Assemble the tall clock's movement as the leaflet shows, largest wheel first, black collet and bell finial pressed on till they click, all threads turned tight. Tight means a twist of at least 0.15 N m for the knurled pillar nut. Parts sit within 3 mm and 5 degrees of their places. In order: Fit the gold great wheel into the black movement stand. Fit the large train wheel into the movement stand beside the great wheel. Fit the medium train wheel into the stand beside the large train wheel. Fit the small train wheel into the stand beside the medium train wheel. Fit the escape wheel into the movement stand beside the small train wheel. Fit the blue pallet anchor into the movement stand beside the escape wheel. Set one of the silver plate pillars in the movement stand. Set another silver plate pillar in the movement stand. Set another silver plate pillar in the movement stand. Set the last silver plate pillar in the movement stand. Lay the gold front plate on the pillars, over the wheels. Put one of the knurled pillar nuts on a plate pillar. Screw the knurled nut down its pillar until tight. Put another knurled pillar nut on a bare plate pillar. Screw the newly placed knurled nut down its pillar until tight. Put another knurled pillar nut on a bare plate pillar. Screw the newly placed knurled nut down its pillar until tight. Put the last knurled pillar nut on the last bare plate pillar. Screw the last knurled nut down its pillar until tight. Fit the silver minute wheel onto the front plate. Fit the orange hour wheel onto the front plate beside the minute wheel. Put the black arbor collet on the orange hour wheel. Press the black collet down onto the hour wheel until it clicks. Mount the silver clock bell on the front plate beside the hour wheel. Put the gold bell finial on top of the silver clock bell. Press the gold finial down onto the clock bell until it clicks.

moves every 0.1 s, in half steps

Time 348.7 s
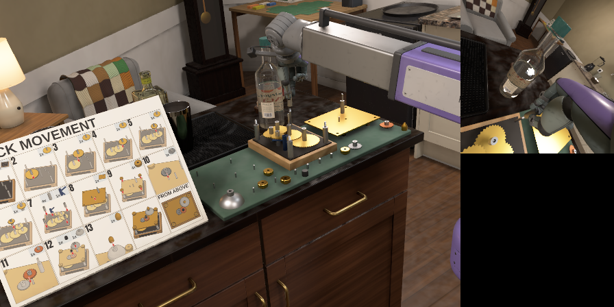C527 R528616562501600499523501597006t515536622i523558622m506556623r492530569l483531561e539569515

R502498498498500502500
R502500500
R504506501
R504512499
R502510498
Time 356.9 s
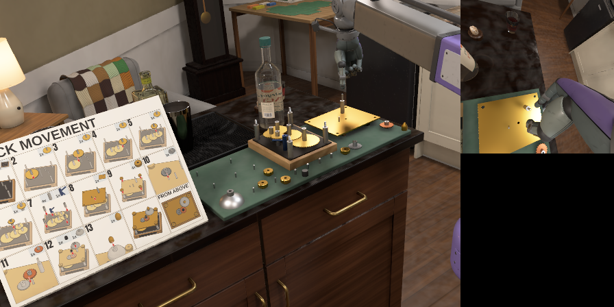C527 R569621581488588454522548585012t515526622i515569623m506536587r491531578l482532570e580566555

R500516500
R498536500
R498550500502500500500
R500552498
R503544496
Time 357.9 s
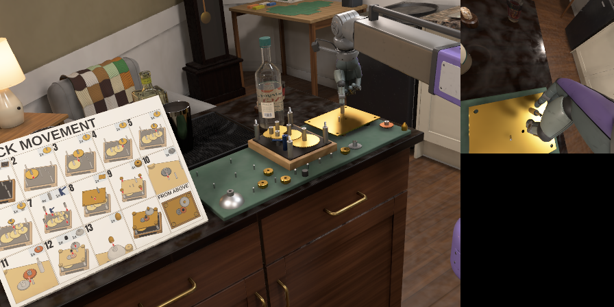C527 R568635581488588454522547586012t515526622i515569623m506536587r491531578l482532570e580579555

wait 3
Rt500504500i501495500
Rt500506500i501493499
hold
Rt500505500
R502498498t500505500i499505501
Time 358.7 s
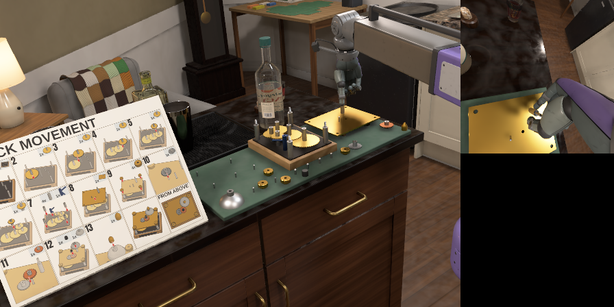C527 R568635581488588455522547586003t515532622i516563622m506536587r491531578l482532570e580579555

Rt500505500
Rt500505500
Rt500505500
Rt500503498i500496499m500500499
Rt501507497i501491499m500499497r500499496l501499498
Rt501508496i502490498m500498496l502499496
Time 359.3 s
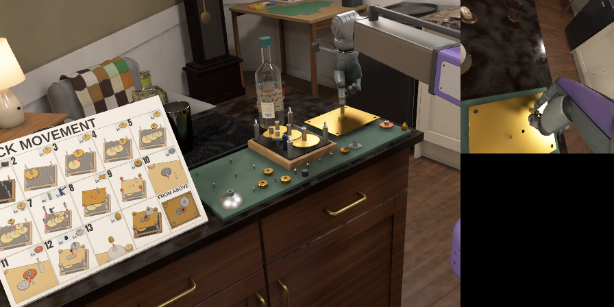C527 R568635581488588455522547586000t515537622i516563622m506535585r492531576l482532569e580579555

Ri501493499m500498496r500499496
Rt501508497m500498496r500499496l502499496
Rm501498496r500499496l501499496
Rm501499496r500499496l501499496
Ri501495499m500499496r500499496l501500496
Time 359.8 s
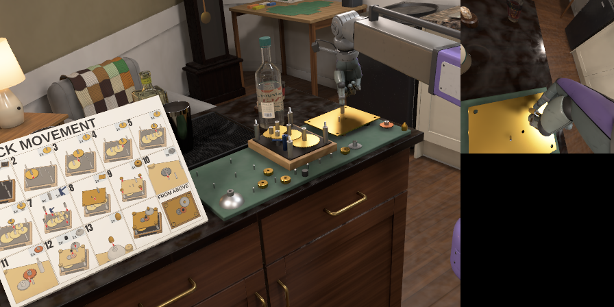C527 R568635581488588455522547586000t515537622i516562622m507533579r492529571l483530562e580579555

Rm500499496r500499496l501500497
Rt501511496i501493499m500499496r500499496
Rt502517493i502487497m500499496r500499496l500501498
Rt502519492i502485496m500500497r500500496
Rt502522491i502482495m500500497l500501498
Rr500500497
Rm500501498r500500497
Ri503483495m500501498
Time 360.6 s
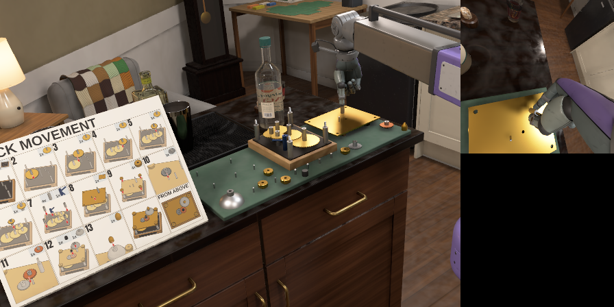C527 R568635581488588455522547586000t515537622i516561622m507533570r492528564l483531556e580579555

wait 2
Rt504529486i504475491
Rt504527487i504478492
Rt503519492i502486496m500500499
Rt503516493i496490497
Rt503514495i495491496
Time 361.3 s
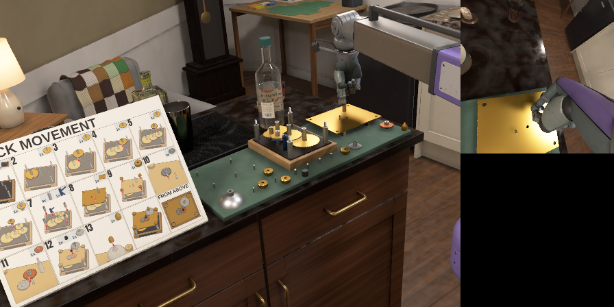C527 R568635581488588455522547586000t513547619i519555621m507533570r492528564l483531556e580579555

Rt504517493i500484493
Rt506521490i503479491
Rt507524487i503478489m500499499
Rt509526486i505476488
Rt509524487i504478489m501499500
Rt508512494i502490496m501500503r499500503l500500502
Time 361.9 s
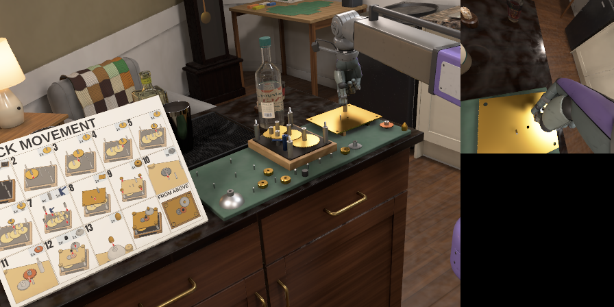C527 R568635581488588455522547586000t509547619i518549619m506533571r492528564l483531556e580579555

Rt506492500i499509502m501500508r499501506l500500507
Rt505481502i497519504m500502510r499503512l500501512
Rt503481502i496518503l500500507
R500498498i497512502m499502507r500502506
Rt500495501i498508501m500502508l500501502
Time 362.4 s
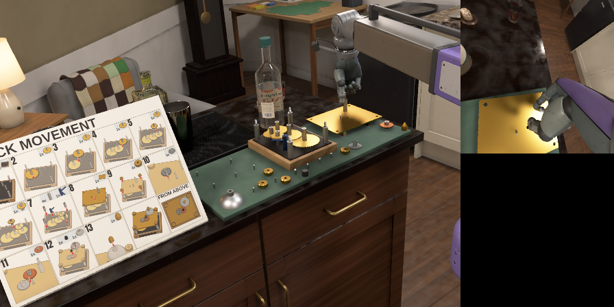C527 R568635581488588455522547586007t514528621i517565623m506534577r491531577l483531566e579578555

Rt500499501i498506501m500502508l500501505
Rt500498500i497505500m500503508
Rt501499500i497503500m499503509l500500502
Rm499504510
Ri499499500m499504511
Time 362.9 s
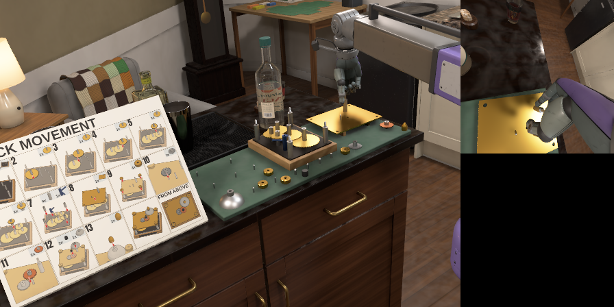C527 R568634582488588455522547586014t515526622i514573623m506536582r491532578l482532570e579578555

Rm500504511l500501501
R501504494i499498500m500504511
Ri499497499
Rm499504511
R507508497500504500500i499497499m499504511
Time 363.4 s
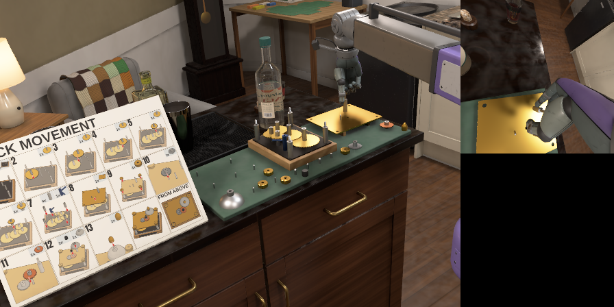C527 R569634582489588455522547586013t515526622i515571623m507536586r491532578l482533570e580578556

R514512500500508500500i499497500m499504511
R516514503498510500500
R510512500
R504506499500504502500m499504508
R504500499m500502504
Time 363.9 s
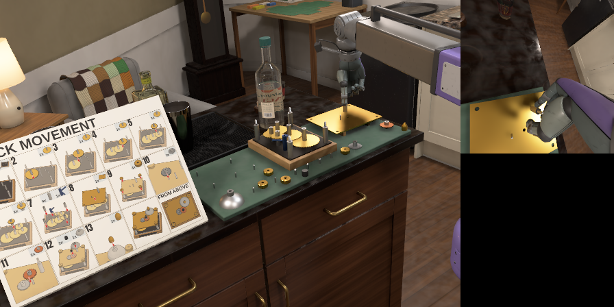C527 R571636583486588455526547584014t515526622i515569623m506540597r491532578l482533570e581580556

Ri499499500m500500499
Rm500497493
Rm500497493
hold
Ri500499500m501498497
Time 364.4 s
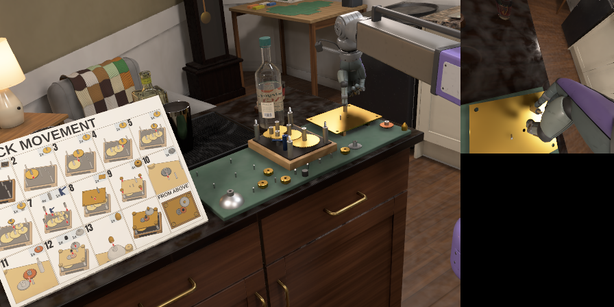C527 R571636583485588455526547584013t515526622i515569623m506538592r491532578l482533570e582580556

Rm501498497
hold
R502496500
R504494501i500500499m500500498
R504492503
Ri500501500m500500498
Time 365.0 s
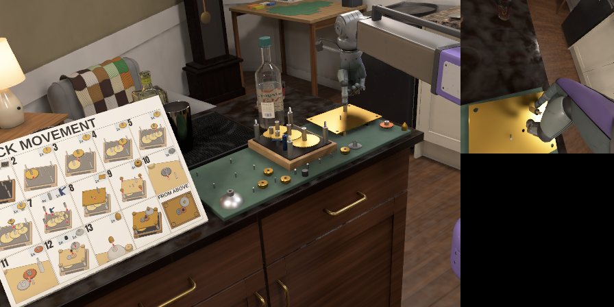C527 R571636583485588455526547584012t515526622i515568623m507536588r491532578l482533570e582579557

R502494500
R504496501
hold
hold
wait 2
R500496498
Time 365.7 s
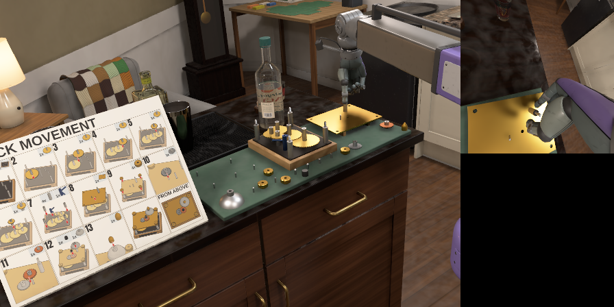C527 R571635584485588455526547584012t515526622i515569623m507536587r491532578l482533570e582579557

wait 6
Rt500503500i501495499
Rt500505500i501493499
Ri500496499
Rt500504500i500501500
Rt500504500i499506501
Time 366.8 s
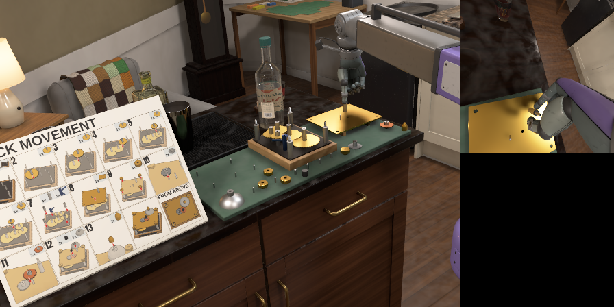C527 R571635584485588455526547584005t515531622i516564622m507536587r491532578l482533570e582579557

Rt500504500i500507501
Rt500504500
Rt500504500
Rt500504500
Rt500499500i500496500
Rt500504498i500491499m500499498r500499498l500500499
Rt501508497i501488498m500498496r500499496l501499496
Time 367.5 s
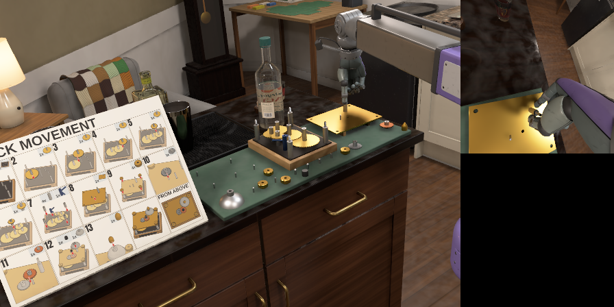C527 R571635584485588455526547584001t515535622i515567623m507536586r491532578l482533570e582579557

Rt501508497m500498496
Rt501509497i501493499m500498496r500499496l502499496
Rm500498496r500499496l502500496
Rm500498496r500499496l501500496
Rm500499496r500499496l501499496
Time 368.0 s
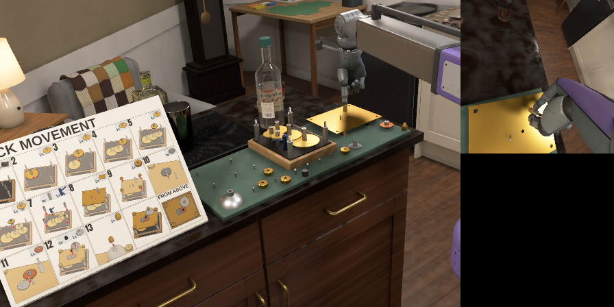C527 R571635584486588455527547584000t515537622i516562622m507533580r492530572l483531563e582579557

Rm500499496r500499496l500499496
Rm500499496r500499496l500500496
Rt501511496i501492498m500499496r500499496
Rt502517493i502486496m500500497r500500496
Rt502519492i503484495m500500497r500500496
Ri503484495m500500497
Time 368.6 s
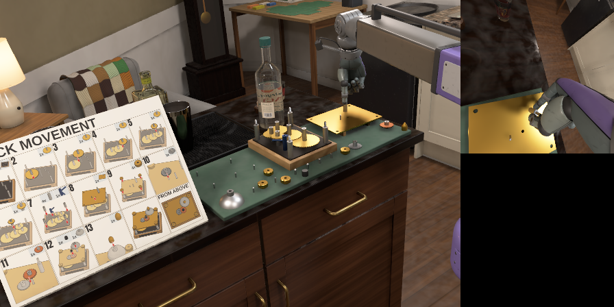C527 R571635584486588455527547584000t516537622i516562622m507532572r492529565l483531557e582579557

Rr500500497
Rm500501498l501500500
hold
Rt501513495i500491498m500501499
Rt501508497i500496499m500500499
hold
Rt501512495i501491498l500500501
Ri501489498
Rt502513495
hold
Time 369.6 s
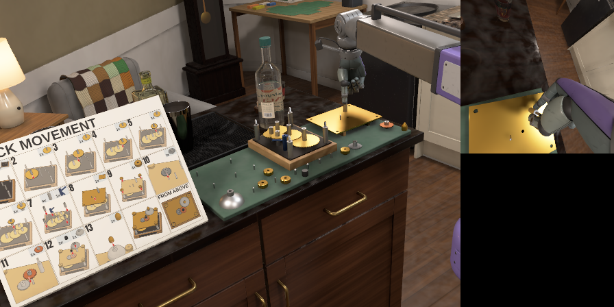C527 R571635584486588455527547584000t516537622i516562622m507533570r492529564l483531557e582579557

Rt502514494i502489497
Rt502515494
Ri502488497
Rt502516493i502487497
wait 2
R502496498
Rt502513495i501491498l501500500
R502494498
R502492498
R502488498498500500500t501515493i501489497
R502484498t502518492i502486496
R502482498496500501500t503520491i503482495
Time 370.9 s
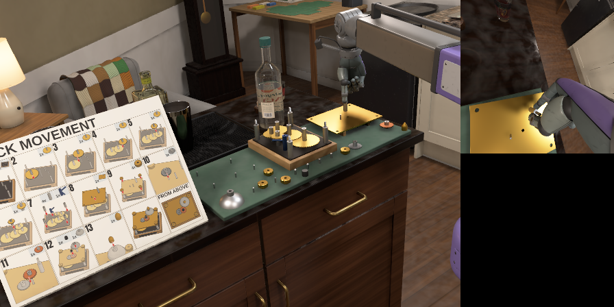C527 R571634584486588455527547584000t516538621i516563622m507533570r492529564l483531556e582578557

R502482498493500503500t503521490i504478493
R504482501493500503500t503524488i504474491
R504482501493500503500t503527486i504472490
R504480501
R502484500
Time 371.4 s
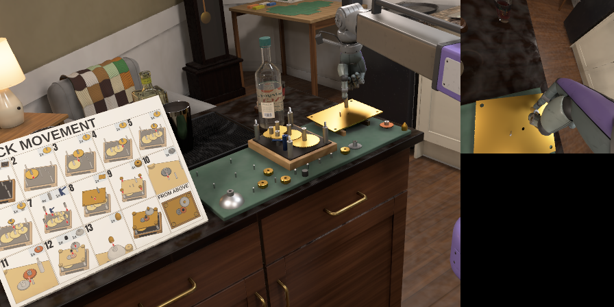C527 R571631584485586451526551582000t516538622i516563622m507533570r492529564l483531556e583575559

R502488500
R502492498496500501500
R502492498
hold
hold
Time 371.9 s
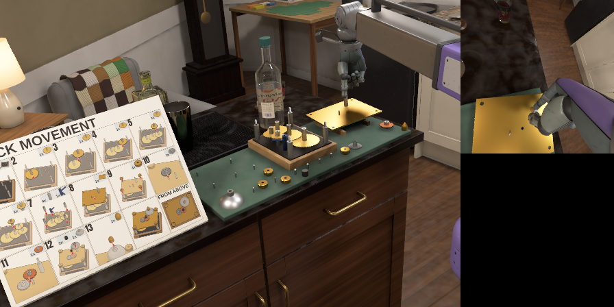C527 R571630584484586451526552582000t516538622i516562622m507533570r492529564l483531556e583574560

hold
hold
hold
hold
hold
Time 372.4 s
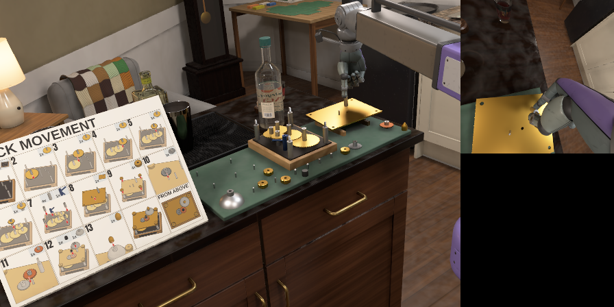C527 R571630584484586451526552582000t516538622i516562622m507533570r492529564l483531556e583574560

hold
hold
hold
hold
hold
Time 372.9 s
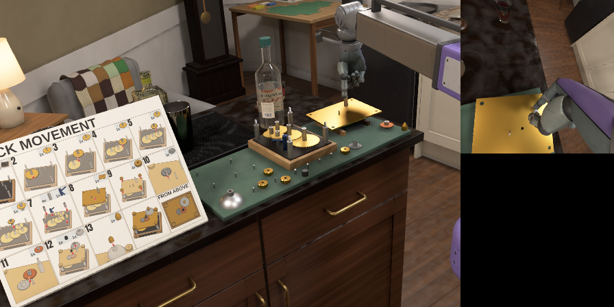C527 R571630584484586451526552582000t516538622i516562622m507533570r492529564l483531556e583574560

R502494500498498502500
R502494500497496504500
R502494498497494504500
R500492498497492504500
R498492498497490504500t502527486i505472490
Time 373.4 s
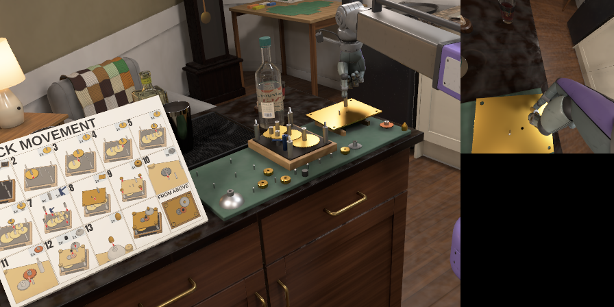C527 R571630583485585450522552582000t516538622i516562622m507533570r492529564l483531556e583574560

R498494498497486504500
R499494496497484504500
R497494495495482503500
R497492495495478503500
R495492495497476504500
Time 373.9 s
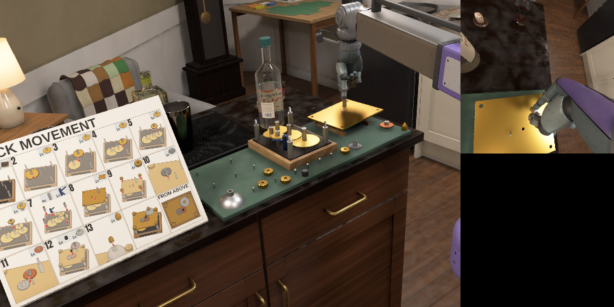C527 R570630583491584447508554584000t516538622i516562622m507533570r492529564l483531556e583575561

R493492495497474504500
R491494494496474501500
R491494494496472501500
R491492494498472502500
R491492492498470502500
